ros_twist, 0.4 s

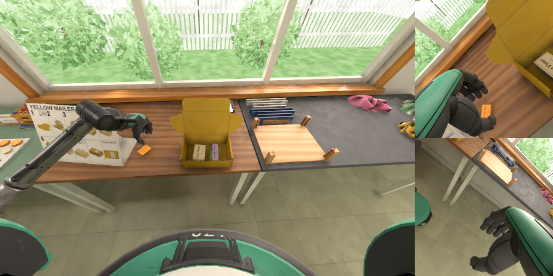R -187 -503 997, -1 0 -100, 100 4 -1, 52, tips 15 13 125, 21 80 125, 4 81 125, -12 81 121, -27 83 109. L 459 249 1009, 0 -1 -100, -99 14 0, 42, tips 15 -18 124, 21 -75 125, 4 -75 126, -12 -75 121, -28 -78 110. Base. Head 0 48. Camera 89 1 1429, 65 0 -76, 0 -100 0

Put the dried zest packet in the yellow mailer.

right_twist: {linear: {x: -0.002, y: -0.001, z: -0.014}, angular: {x: 0.00, y: 0.00, z: 0.00}}
right_gripper: {position: 0.052}
right_thumb: {thumb_x: 0.000, thumb_y: 0.000, thumb_z: 0.000}
right_index: {index_x: 0.000, index_y: 0.000, index_z: 0.000}
right_middle: {middle_x: 0.000, middle_y: 0.000, middle_z: 0.000}
right_ring: {ring_x: 0.000, ring_y: 0.000, ring_z: 0.000}
right_little: {little_x: 0.000, little_y: 0.000, little_z: 0.000}
left_twist: {linear: {x: -0.001, y: 0.000, z: -0.015}, angular: {x: 0.00, y: 0.00, z: 0.00}}
left_gripper: {position: 0.042}
left_thumb: {thumb_x: 0.000, thumb_y: 0.000, thumb_z: 0.000}
left_index: {index_x: 0.000, index_y: 0.000, index_z: 0.000}
left_middle: {middle_x: 0.000, middle_y: 0.000, middle_z: 0.000}
left_ring: {ring_x: 0.000, ring_y: 0.000, ring_z: 0.000}
left_little: {little_x: 0.000, little_y: 0.000, little_z: 0.000}
cmd_vel: {linear: {x: 0.000, y: 0.000}, angular: {z: 0.000}}
head: {pan: 0.00, tilt: 0.00}
